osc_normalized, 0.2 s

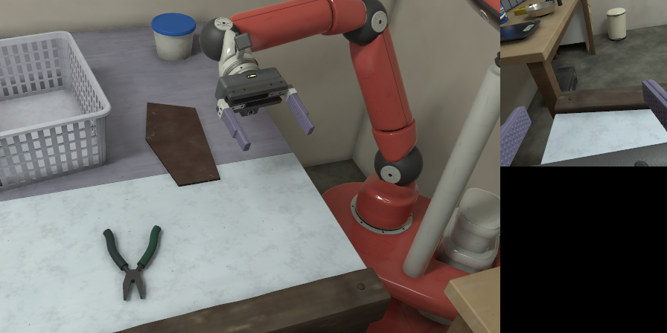R 245 433 195, -78 57 -27, 58 81 3, 110. Camera 35 1073 699, 28 -71 -65, -90 -43 8

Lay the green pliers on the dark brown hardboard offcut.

[0.208, 0.235, -0.087, -0.118, -0.121, -0.216, -1.00]
